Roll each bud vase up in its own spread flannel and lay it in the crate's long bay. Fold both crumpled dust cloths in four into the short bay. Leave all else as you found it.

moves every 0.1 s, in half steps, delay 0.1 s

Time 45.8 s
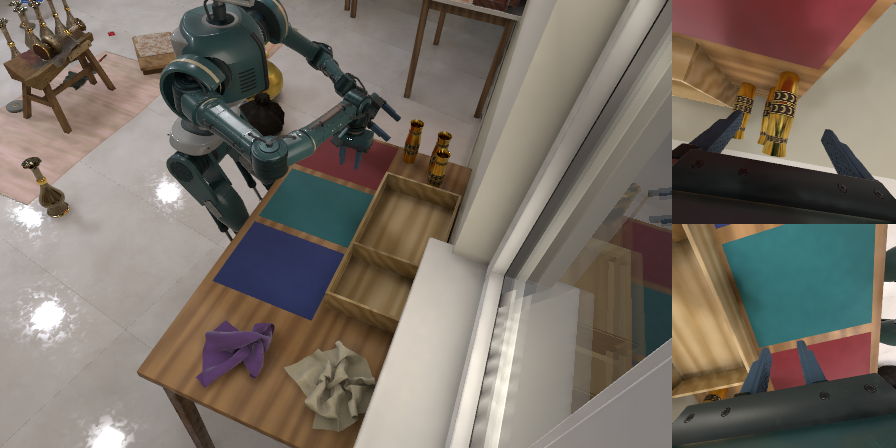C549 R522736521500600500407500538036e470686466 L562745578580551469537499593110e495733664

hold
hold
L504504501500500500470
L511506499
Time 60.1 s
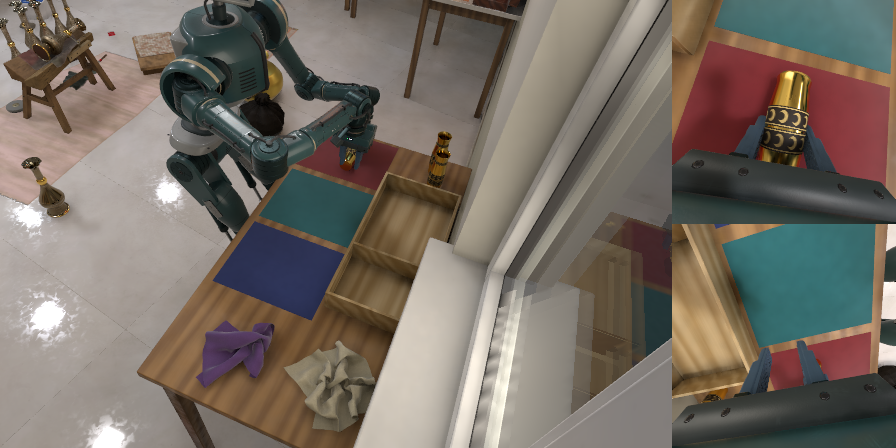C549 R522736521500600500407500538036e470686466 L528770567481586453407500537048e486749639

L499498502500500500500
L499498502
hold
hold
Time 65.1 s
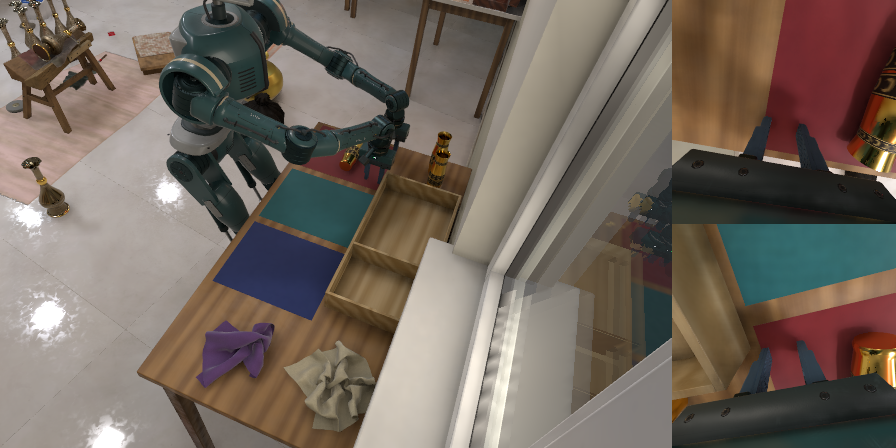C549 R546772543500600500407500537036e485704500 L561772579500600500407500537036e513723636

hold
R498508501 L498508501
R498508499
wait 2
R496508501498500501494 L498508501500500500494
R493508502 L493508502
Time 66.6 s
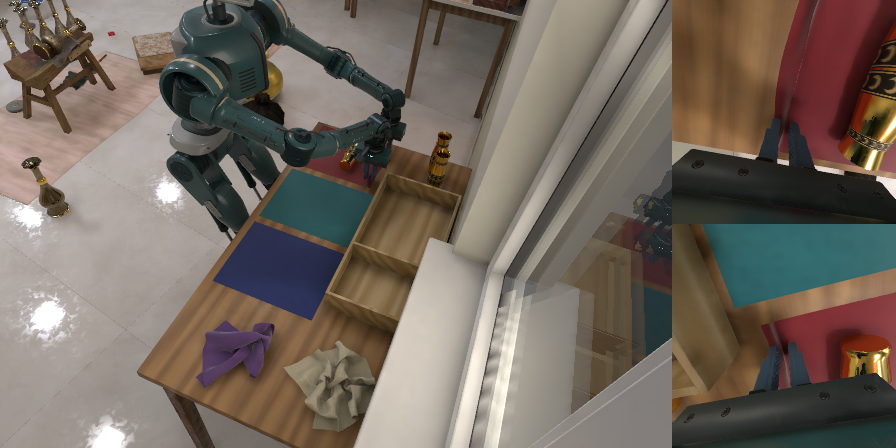C549 R542772545500600500407500537012e485704498 L558772580501600500407501538011e512725639

hold
R498508499499500502497 L499508502502500501497
hold
hold
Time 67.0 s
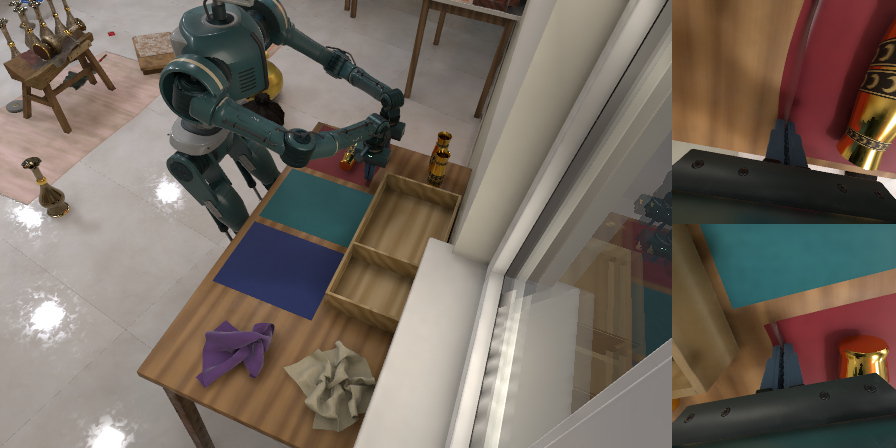C549 R542772545500600500407500537002e485704498 L558772581501600500407501538002e512725639

R498502501500500500500 L498502501
R496496501499500498497 L495496503498498499500
R496484501497500495500 L493482504497498497504
R493470504498500493500 L493470504497500495500
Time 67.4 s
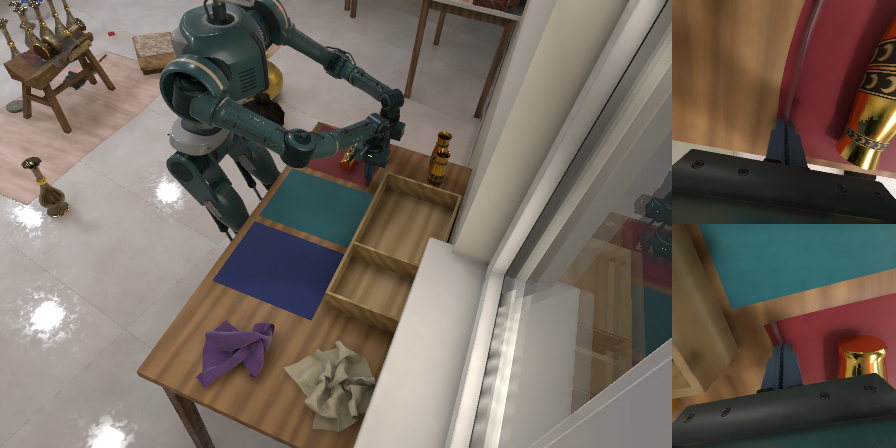C549 R541771545501600499407501537002e484703496 L557771581501600499407501537002e511725641

R488464505498500493504 L490464506498500493500
R486466505498500493500 L486464507496500493500
R486468507496500491500 L484466506496500491500
R481468507496500491500 L481468507496500491500
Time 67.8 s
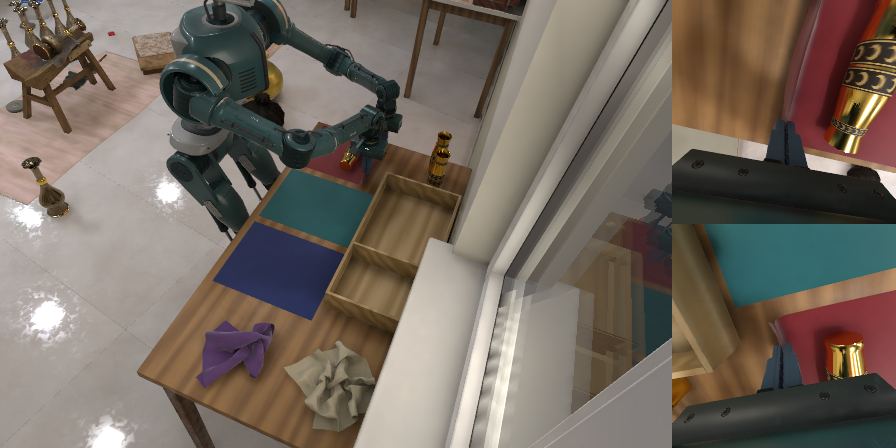C549 R539764546507600497407507537002e484700492 L554764582507600497407507537002e511724646

R477472508496500491500 L477472510496500491500
R477476510496500491500 L474476512496500491500
R472480513494500490500 L472480511496498491500
R469484514495500488500 L472484511494498490500
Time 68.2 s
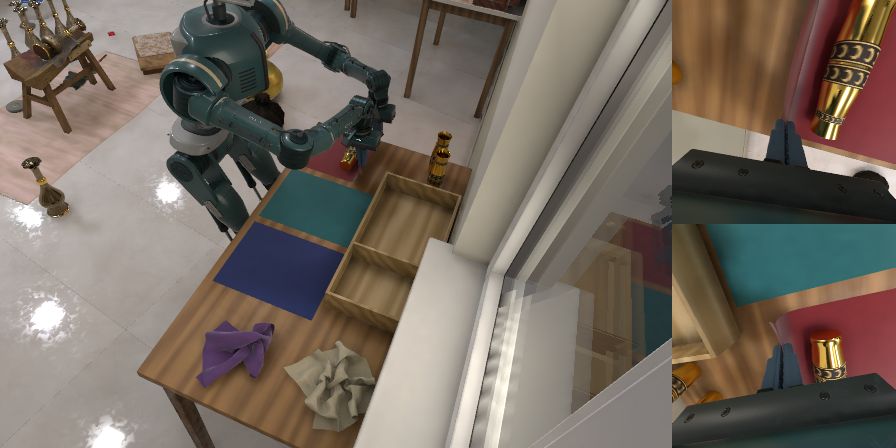C549 R535758548513599495408514537002e483698490 L550758584513599495408514537002e509724650

R470490512495500488500 L469490514495500488500
R468496512495500488500 L467492514495500488500
R468502512493500486500e499496496 L468500512495500488500
R470506512494500484500e502496501 L468506512493500486500e477502539
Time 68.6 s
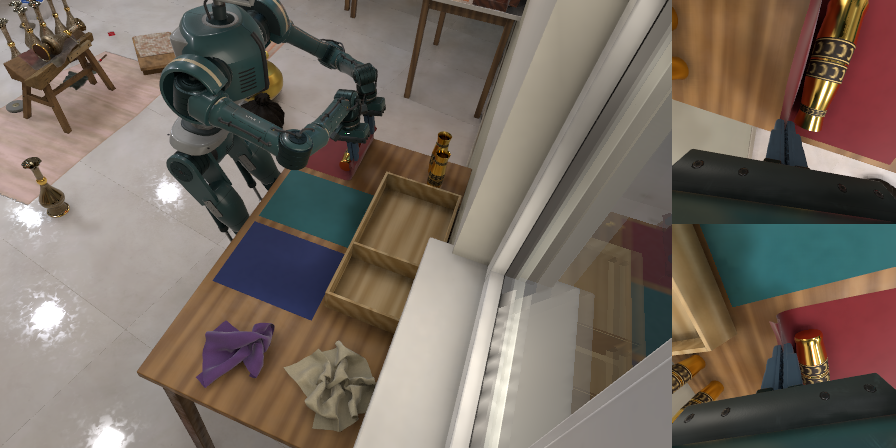C549 R527756551523597490410525536002e483697488 L542756587523597491410525535002e504726659

R474508514494500484500 L472508513494500484500
R476508512495500486500 L474510512493500486500
R479506509495500488500 L477512508495500488500
R481504507494500490500 L481508507495500488500
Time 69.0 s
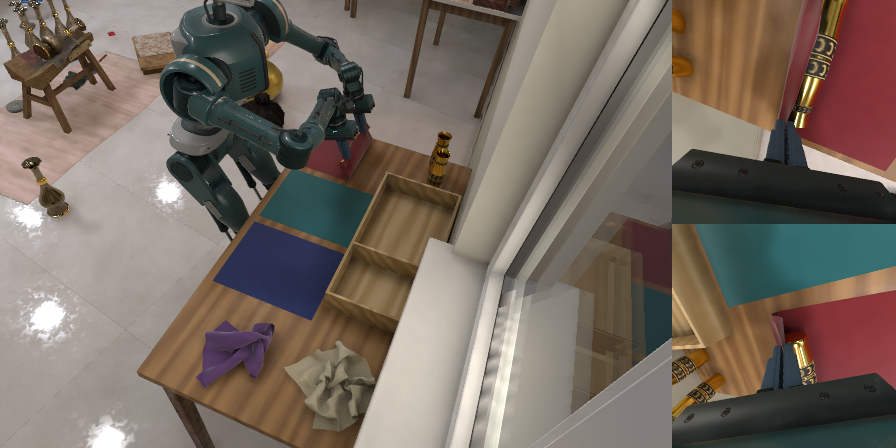C549 R521757553534593486414537535002e483697488 L536758589533593486413536534002e499727666

R486504507496500493500 L486506505496500491500
R491504504499500496500 L491504504497500495500
R496502501 L496502501499500498500
hold
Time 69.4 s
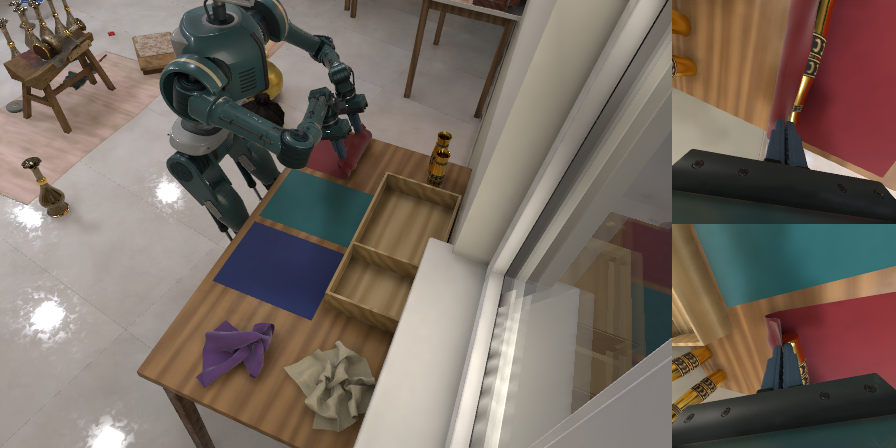C549 R519758554539591485416542534002e483698489 L533759590538591484415541533002e496727669

hold
R500500500498500499520 L500500500500500500520
hold
hold
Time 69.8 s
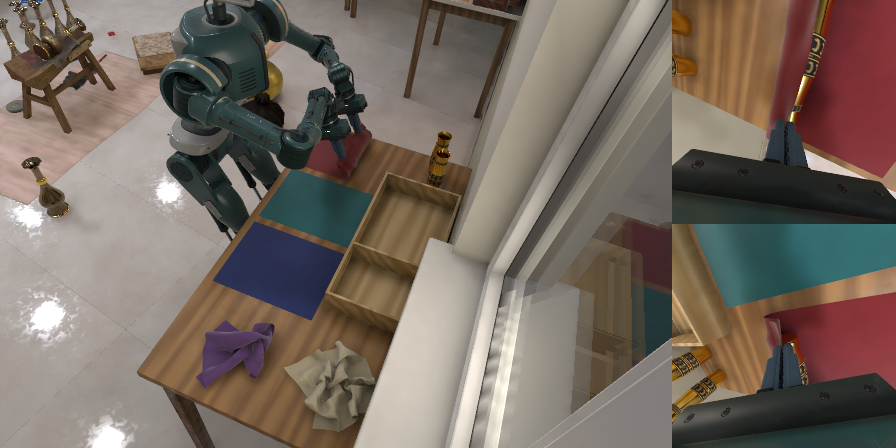C549 R519758554539591484416542534008e483698490 L534759590539591484416542533011e496727669

hold
hold
hold
hold
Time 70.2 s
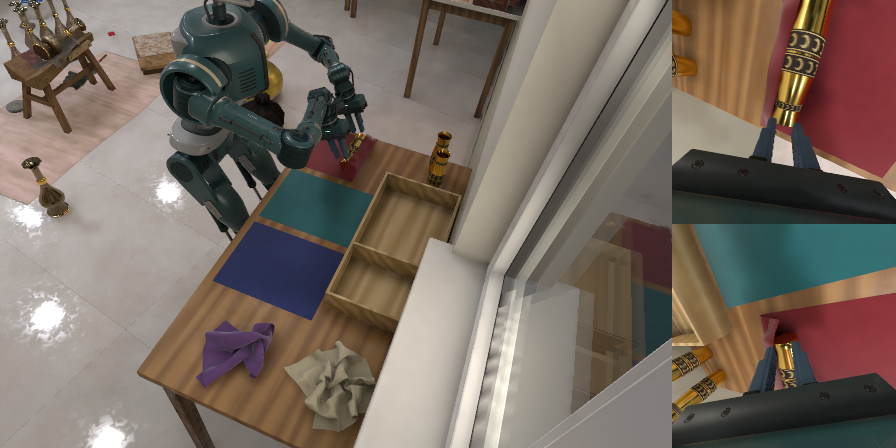C549 R519758554539591484416542534022e483698490 L534759590539591484416542533022e496727669

R498500501 L497500503
R493500504 L493500504
R484500506 L486500507
R479500507 L479500507
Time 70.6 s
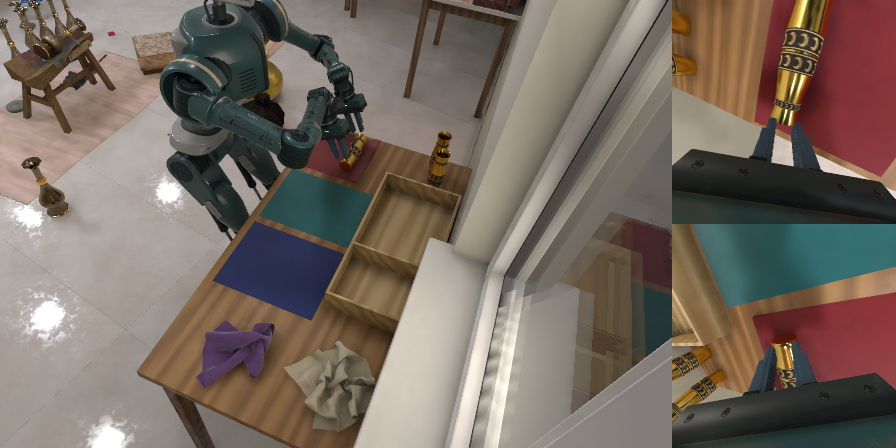C549 R518758555539591484416542534022e483698490 L532759591539591484416542533022e495727670

R477498508 L477498508
R477496510 L477496508
R477490510 L477490510
R478484511 L477484510
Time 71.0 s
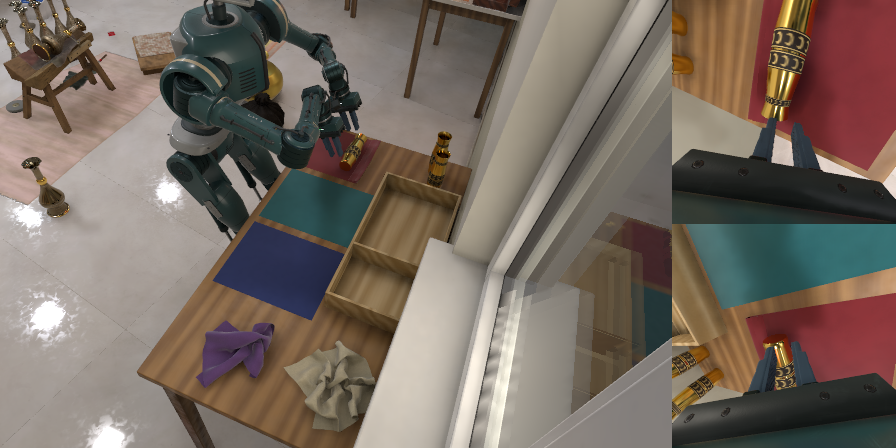C549 R513758556539591484416542534022e483699491 L528758592539591484416542533022e494727672

R479476509 L477476510
R479472507 L479472509
R484474506 L486476507
R490482506 L491484504
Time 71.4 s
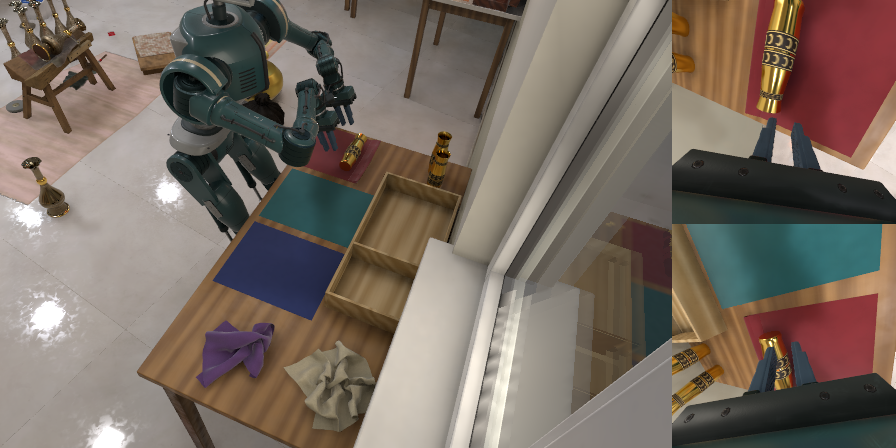C549 R508752558539591484416542534022e484697492 L523753594539591484416542534022e494725674

L495492503
R498498501
L500500500
hold
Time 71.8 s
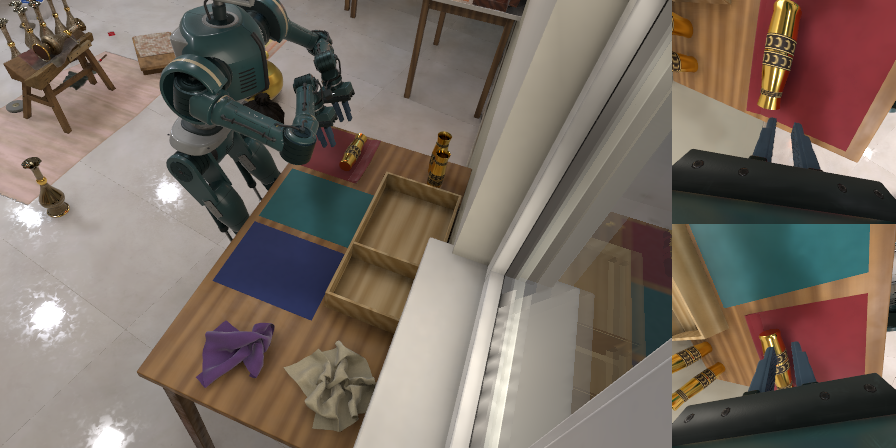C549 R507751559539591484416542534022e485697492 L522751595539591484416542534022e494725674

R502500499502500501494 L502500499500500500494
R509502496503500503500 L509502496501500502500
R519502491504500507494 L519502491504500509494e519496482
R535504485506500516494 L535502485508500517494
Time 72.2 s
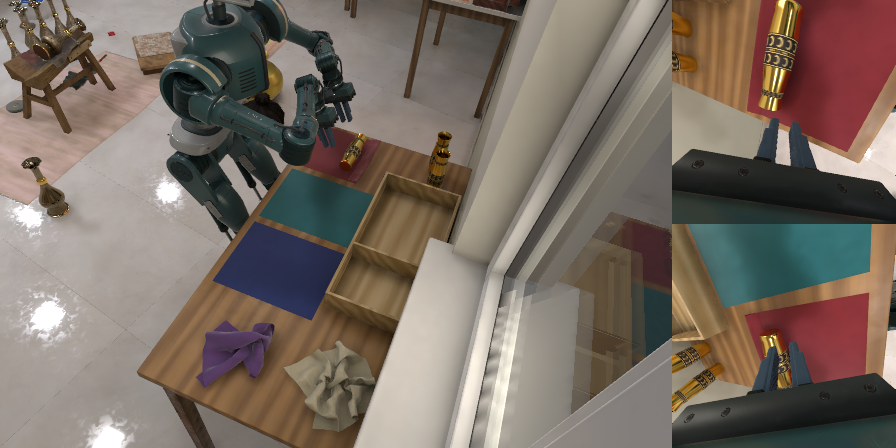C549 R509751558536592486415539535016e484697491 L524751594536592485414539534013e496725672

R549504478508500523500 L549504478511500522496
R558506476511500528497 L559506475512500526497
R561506475513500528500 L561506475511500528497
R561512475512498526497 L561510475512502526500e545484440
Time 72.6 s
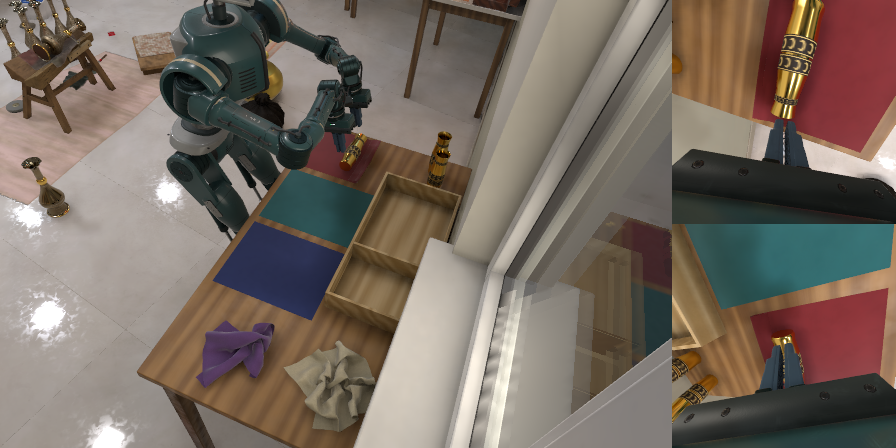C549 R521752553518598493409519537004e482697487 L536752589518598493409520536000e505725660

R556520476510498523500 L556518476510502523500e545472450
R544530483509500521500 L546530482509500521500e532480457
R534540489508500517500 L537542487506500516500e517494461
R519546493504500509500 L521546491504500509500
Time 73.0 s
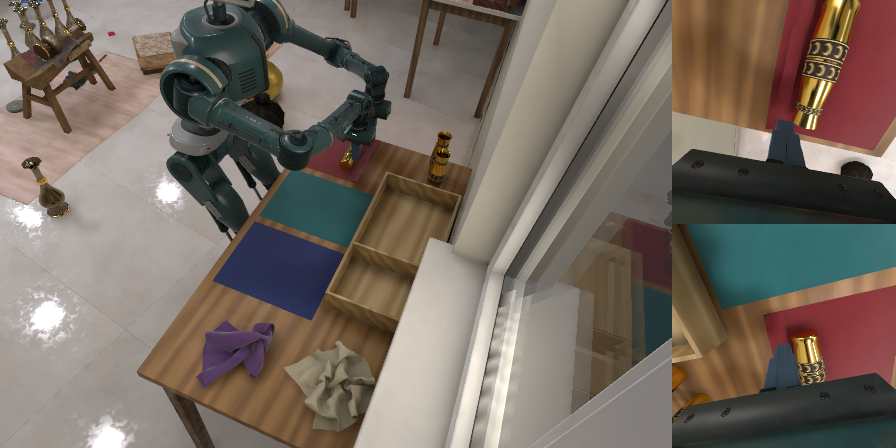C549 R531758550502600500407502537000e483700490 L546759585502600499407502537000e512721650

R507544496 L509544496
R502544499500500500500 L502544499500500500500
R502538499 L500540500500500500500
R500528500 L500530500
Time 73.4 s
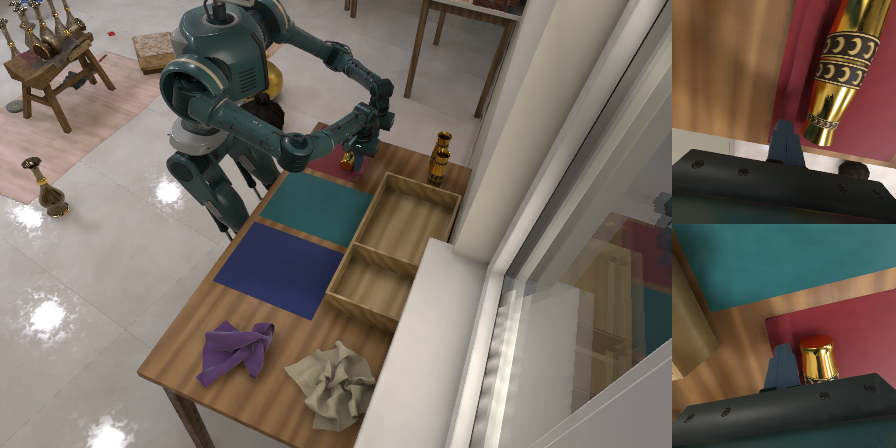C549 R532767549500600500407500537000e483704492 L547768585500600500407500537000e510724648

R500518500 L500516500
L500508500
hold
hold
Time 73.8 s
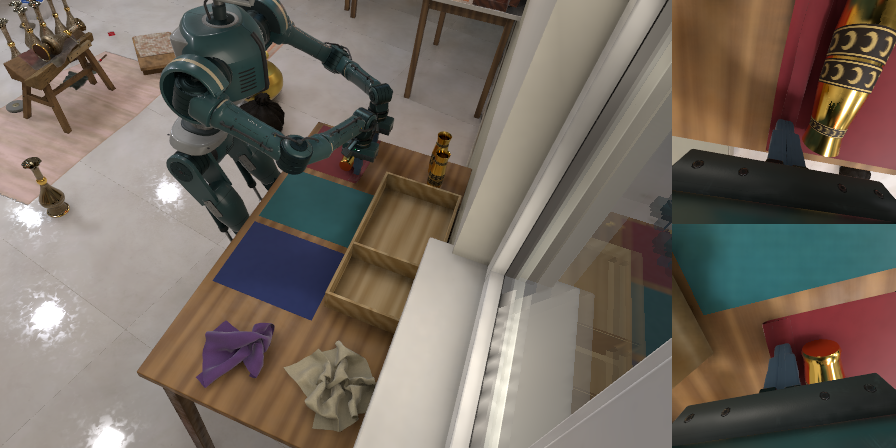C549 R532770549500600500407500537000e482705492 L547770585500600500407500537000e510725648

hold
R500500500
R500502500
L500502500
hold
R500502500
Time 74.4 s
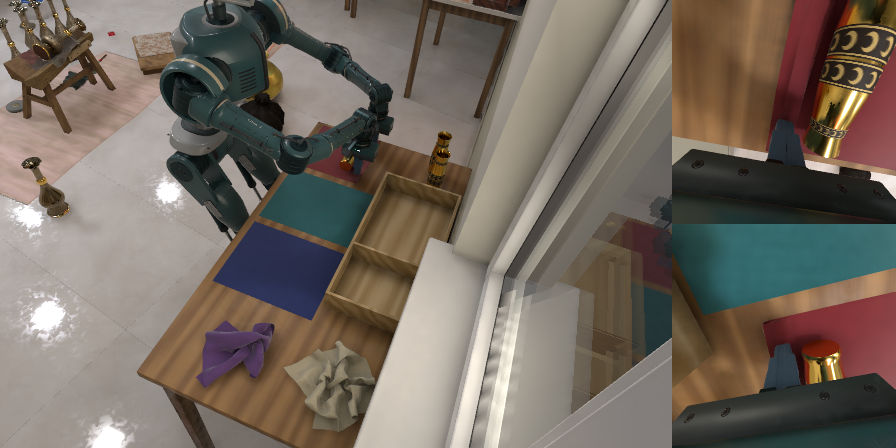C549 R532770549500600500407500537000e482706493 L547770585500600500407500537000e510725648

R500504500 L500502500
R502504499 L504502499
R509502496 L511502497
R516502494 L516500494
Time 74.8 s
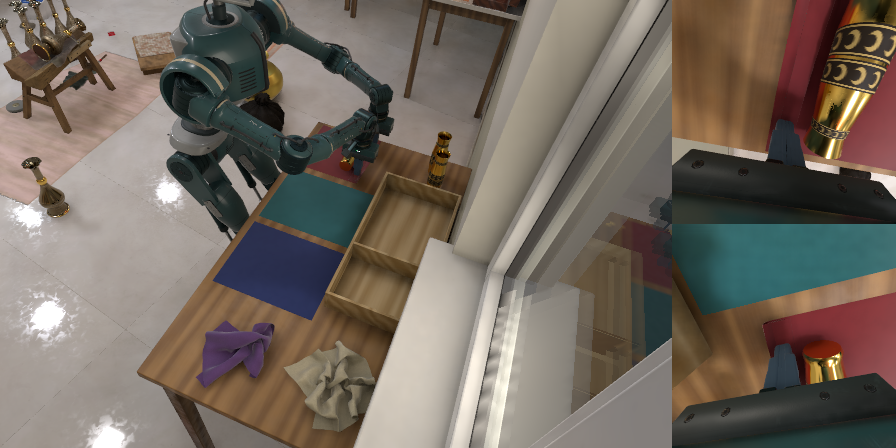C549 R533770549500600500407500537000e482706493 L549771584500600500407500537000e510725647

R519502493 L517502492
R518502495 L517502492
R519500493 L517502492
R517502492 L519500493
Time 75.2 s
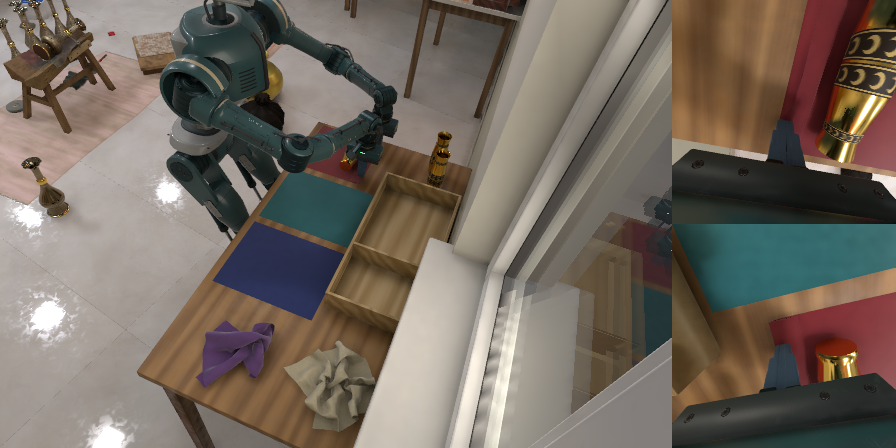C549 R537771547500600500407500537000e483706495 L552771583500600500407500537000e511724644

R517502492 L519502493
R516502494 L516502494
R518502495 L516502494
R514502495 L514500493
